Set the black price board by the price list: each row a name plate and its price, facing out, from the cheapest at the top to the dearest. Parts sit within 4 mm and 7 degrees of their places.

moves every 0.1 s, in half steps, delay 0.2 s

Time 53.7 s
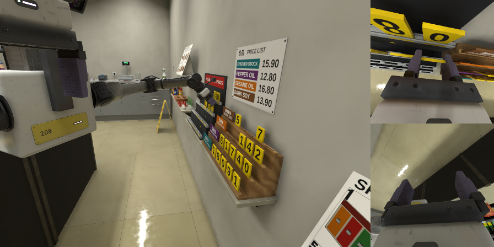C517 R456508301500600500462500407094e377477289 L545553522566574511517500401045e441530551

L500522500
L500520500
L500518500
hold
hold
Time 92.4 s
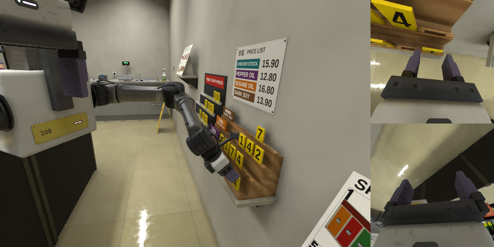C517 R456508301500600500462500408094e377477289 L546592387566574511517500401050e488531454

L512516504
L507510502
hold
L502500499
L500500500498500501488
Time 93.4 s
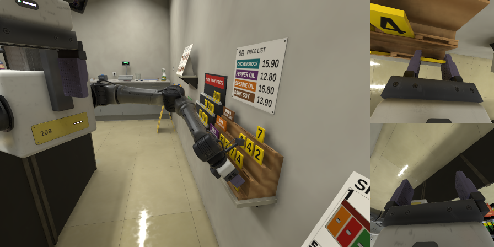C517 R456508301500600500462500407094e377477289 L550596388566575511517500401045e488534453

L500498500
L500490500500500500490
L500482500
L500474500
L500472500
L500482500
L500494500
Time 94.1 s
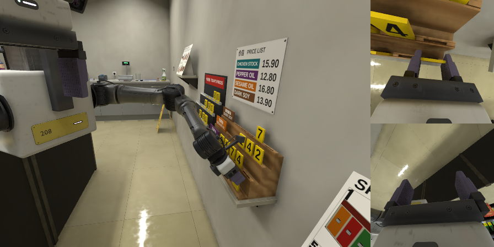C517 R456508301500600500462500407094e377477289 L550592388566574511517500401045e488531454

hold
hold
L486488497
L470476499e501472508
L450478515
L442488539
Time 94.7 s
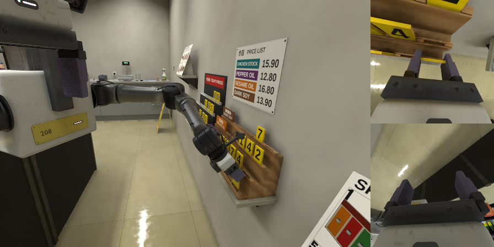C517 R456508301500600500462500407094e377477289 L548589387566574511517499401045e489528455

L453494573
L469498599
L480500610e495482605
L482500611
L481500610
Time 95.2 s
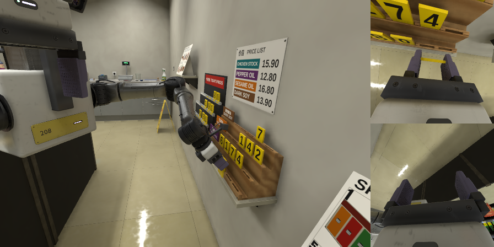C517 R456508301500600500462500407094e377477289 L536586404566574511516499401045e489523477

L482502611
L482500611e469496604
L483500609e463496600
L483500607e455504602
L481500610e447506603
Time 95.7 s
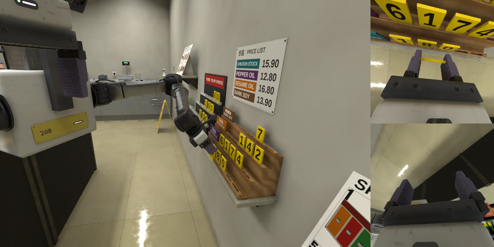C517 R456508301500600500462500408094e377477289 L531586434566574511516499401045e481522506

L481500610e441508597
L481500610e433512596
L481500610
L481500608
L481502608
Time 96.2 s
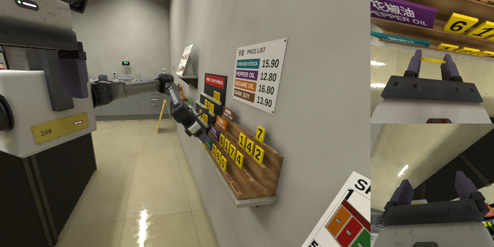C517 R456508301500600500462500407094e377477289 L526585464566575511517499401045e464525533

L481500608
L481500610
L483500609
L483500609
L481500610e402536541
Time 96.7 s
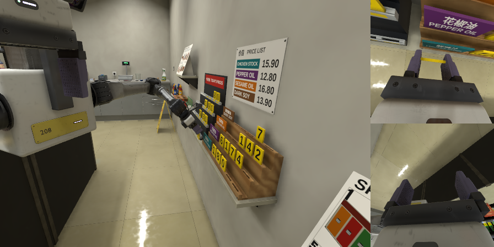C517 R456508301500600500462500407094e377477289 L521586493566575511517499401045e439533552

L481500610e406534533
L481500608e413530524
L481498610
L481498608
L481500608
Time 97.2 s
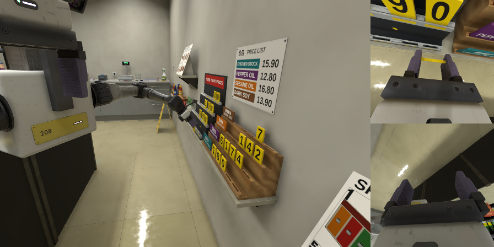C517 R456508301500600500462500407094e377477289 L516586523566575511517499401045e414541560

L481500610e445508506
L483500609e450510504
L483500609e460504502
L493498605e475500501
L507500598e500498500
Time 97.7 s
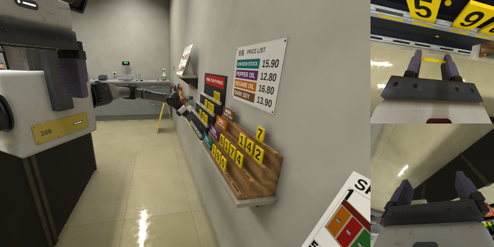C517 R456508301500600500462500408094e377477289 L511586552566575511517499401045e400543562

L534500566e532496499
L549504533
L540514510
L516522503
L500516500
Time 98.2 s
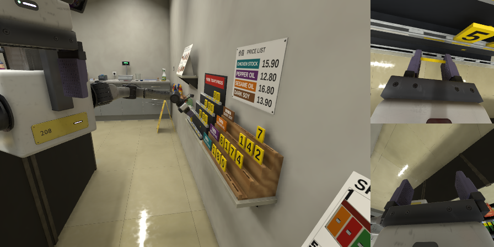C517 R456508301500600500462500408094e377477289 L517586571566575511517499401045e406542562

L497506499
hold
hold
hold
hold
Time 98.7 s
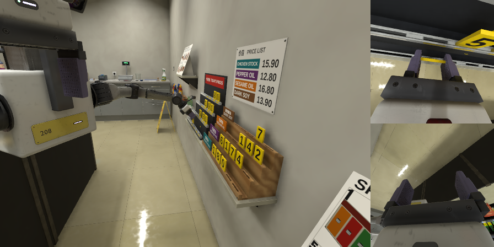C517 R456508301500600500462500407094e377477289 L518589571566575511517500401045e407542562

L500508500
L500516500
L500520500
L500522500
L500520500
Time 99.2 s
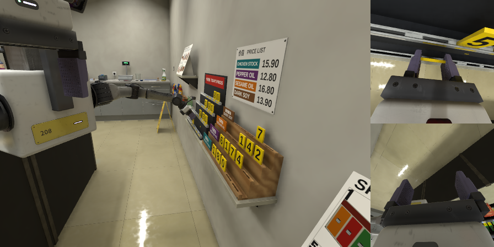C517 R456508301500600500462500407094e377477289 L518591571566575511517500401045e407542562

L500516500501500502500
L502510499
hold
hold
hold
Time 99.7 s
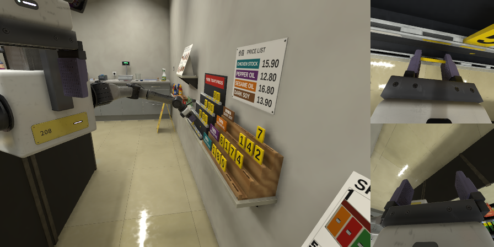C517 R456508301500600500462500407094e377477289 L518595571565575511517500401045e409542561

L498500501500500500510
L498500501500500500505
hold
hold
hold
hold
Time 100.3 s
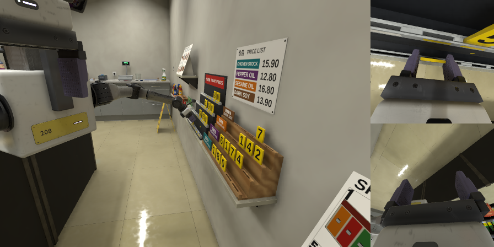C517 R456508301500600500462500408094e377477289 L518595571565575511517500401050e408542561

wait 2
L486482497
L471464492
L466456472e458510503
L473456446
L495466419
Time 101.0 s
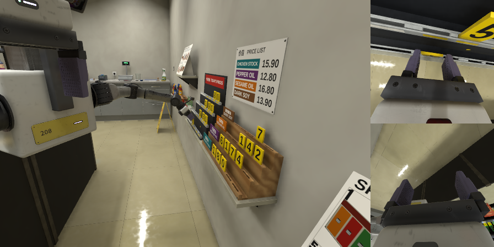C517 R456508301500600500462500407094e377477289 L513589568565575511517500401050e402542562

L512480401
L522486393e535500497
L523488391
L523488391
L522490393
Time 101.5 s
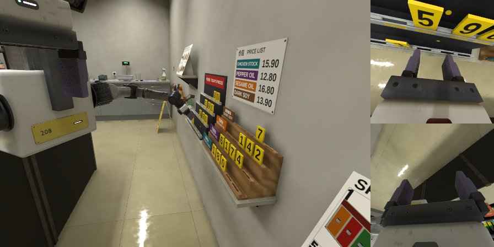C517 R456508301500600500462500407094e377477289 L515583542565575511517500401050e407542562

L522490393
L521488392
L521488392
L522488393499500498500
L524488395
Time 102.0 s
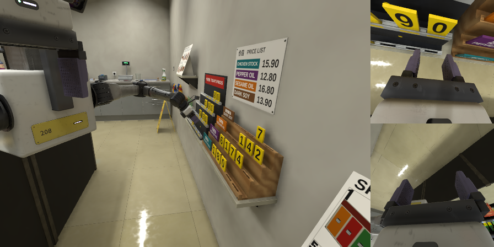C517 R456508301500600500462500407094e377477289 L521580513565575511517500401050e427536557

L526490394
L528490393
Re498500501 L531490394e591470440
L531492396
L534490397
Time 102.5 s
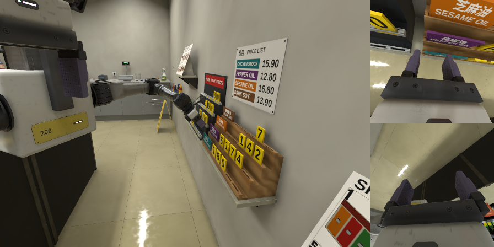C517 R456508301500600500462500407094e377477289 L528577484566574511517500401050e451530545

L536492397
L537494399
L534496408e562482421
L531500424e549484430
L528506449
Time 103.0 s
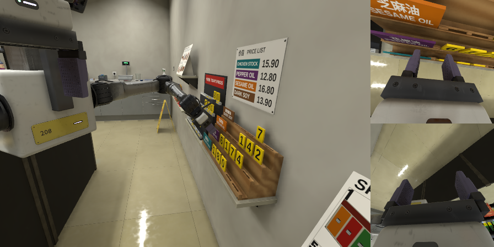C517 R456508301500600500462500407094e377477289 L538575457566574512517500401050e472524523

L524512472
L513508489
hold
L500500500
hold
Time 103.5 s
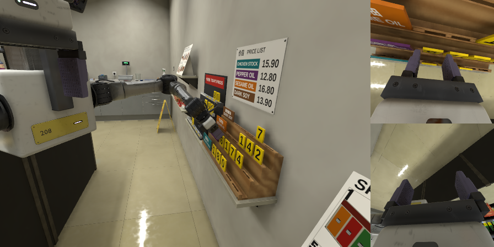C517 R456508301500600500462500407094e377477289 L543577449566574511517500401050e477524515

hold
L511514502
L523526504
L525528503
L518522502
L511516502
L508508503
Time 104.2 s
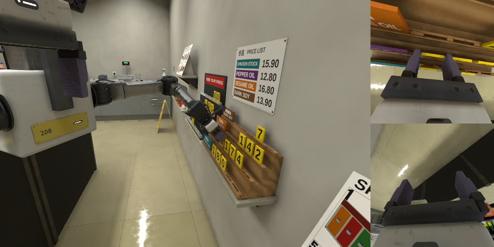C517 R456508301500600500462500408094e377477289 L547581450566574511517500401050e478526513

hold
L502502499
L500500500502500499488
L500500500
L500500500500500500500
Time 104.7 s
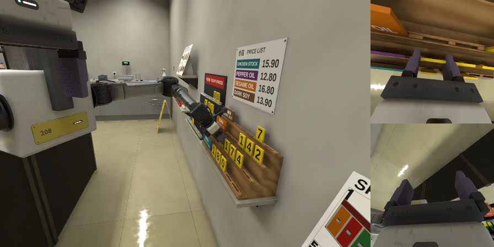C517 R456508301500600500462500407094e377477289 L549583450566574511517500401050e478527513

hold
hold
hold
L500498500
L500492500500500500490
L500482500
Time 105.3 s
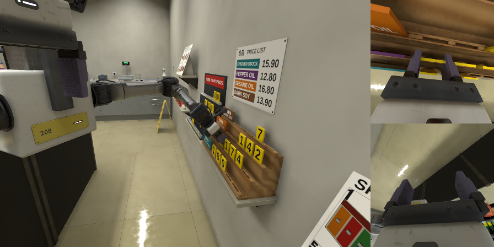C517 R456508301500600500462500408094e377477289 L549583450566574512517500401045e478527513

L500474500
L500472500e498484501
L500480500
hold
hold
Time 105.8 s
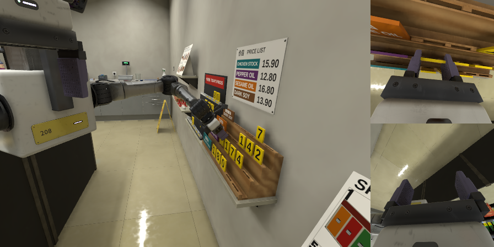C517 R456508301500600500462500408094e377477289 L549578450566574512517500401045e478524514

hold
L486488497
L470476499
L451478512
L440490533
L445502564e453502569
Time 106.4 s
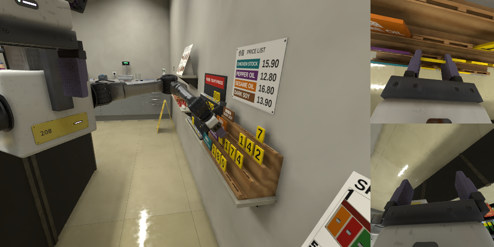C517 R456508301500600500462500407094e377477289 L544574450566574512517500401045e476523517

L459508588
L465512601
L469512604
L470514601
L472512600
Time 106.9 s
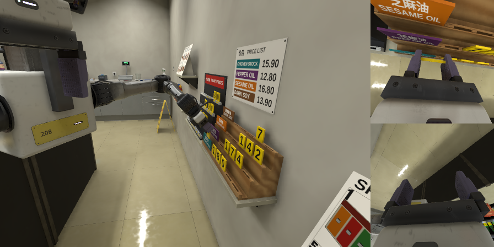C517 R456508301500600500462500407094e377478289 L531575471566574511517500401045e459527538

L472512602
L472512602
L475514604
L475514604
L475512604
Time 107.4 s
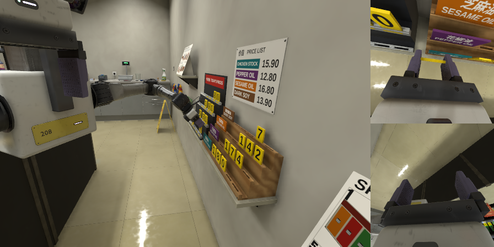C517 R456508301500600500462500407094e377478289 L524579498566574511517500401045e436535554

L477512603
L477512603e419520522
L477512603e425522516
L476512601e430520512
L479512602e439512508
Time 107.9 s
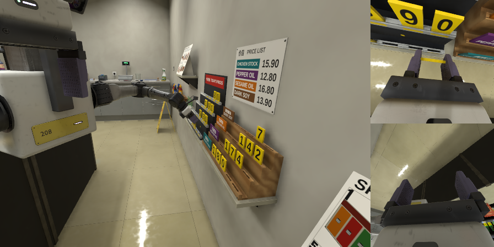C517 R456508301500600500462500407094e377477289 L517582526566574511517500401045e413541561

L489512602e455510504
L504510595
L528508564
L546508532
L538514509
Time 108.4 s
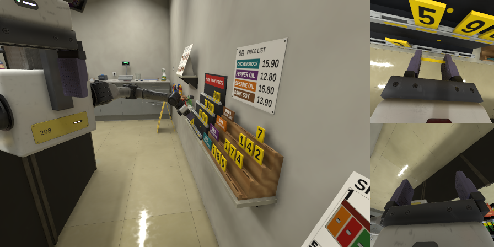C517 R456508301500600500462500407094e377477289 L515585553566574511517500401045e405542562

L515520501
L499516498
hold
L502500499
hold
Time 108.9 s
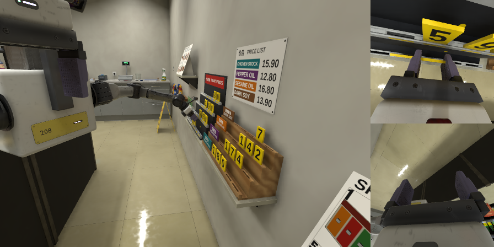C517 R456508301500600500462500407094e377477289 L521589555566574512517500401045e410541561

hold
hold
L500510500
L500518500
L500522500500502500500
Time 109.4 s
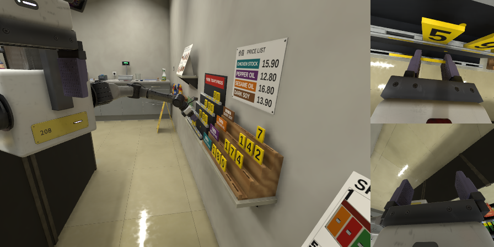C517 R456508301500600500462500407094e377477289 L521589555566574512517500401045e411541561

L500522500
L502520499
L502516499
hold
hold
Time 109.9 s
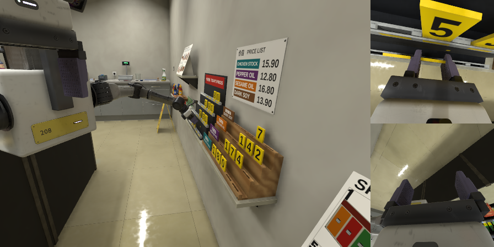C517 R456508301500600500462500408094e377477289 L521595555566574511516500401045e412540561

hold
L501500502500500500510
L501500502500500500505
hold
hold
hold
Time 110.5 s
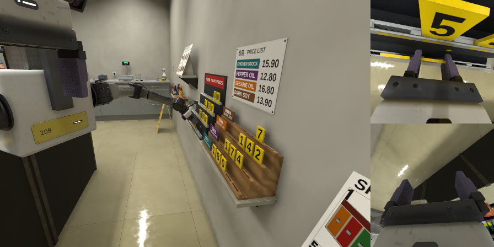C517 R456508301500600500462500407094e377477289 L521595555566574511516500401054e412540561

hold
hold
hold
L484484497e482510503
L470468490e463512505
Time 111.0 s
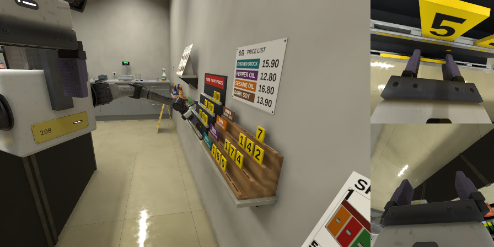C517 R456508301500600500462500408094e377477289 L521595555566574511516500401050e412540561

L465458470e459512505
L471458447
L491474420
L509492400
L519500392
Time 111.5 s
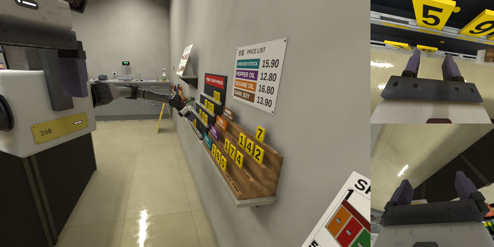C517 R456508301500600500462500407094e377477289 L514586547566574511516500401050e406542562

L521502392
L519502392
L517500393
L520500394
L520502394
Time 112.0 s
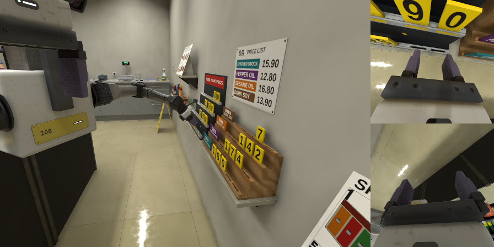C517 R456508301500600500462500408094e377477289 L519586518566574511516500401050e425538558

L519502392
L517502393
Re500500500 L517500393e593472441
L517500393
L520498394
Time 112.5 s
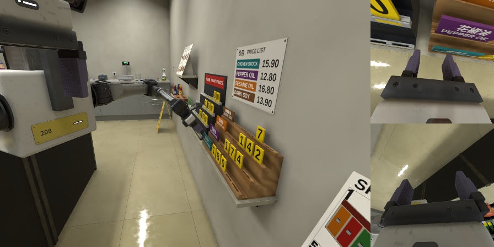C517 R456508301500600500462500407094e377477289 L524587486566574511516500401050e449532546

L518504395
L517500393
L517500393e571484411
L517500393e567484404
L519500397500498500500e558490405
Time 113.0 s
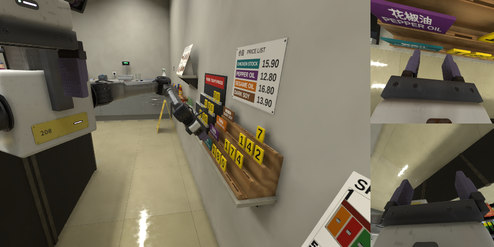C517 R456508301500600500462500408094e377477289 L529587460566574511516500401050e471527524

L518504406e548496411
L519508420
L518510446
L518514470
L512510487
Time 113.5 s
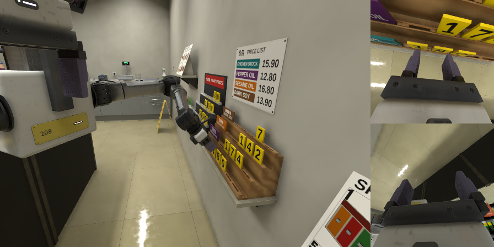C517 R456508301500600500462500408094e377477289 L534588435566574512517501402050e483526502

hold
hold
hold
hold
L512514504
L524526506500502500500
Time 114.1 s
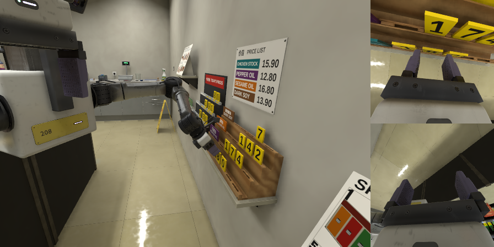C517 R456508301500600500462500407094e377477289 L536590432566574512517500401050e484527500

L523528504
L518522504
L513516501
L509508501
hold
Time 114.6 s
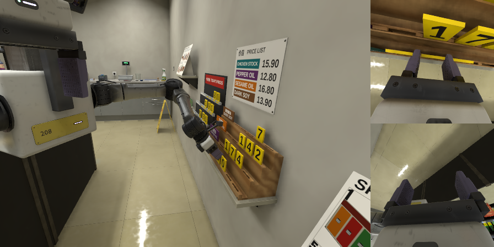C517 R456508301500600500462500408094e377477289 L541596434566574511516500401050e485530499

hold
L500500500500500500488
hold
hold
hold
hold
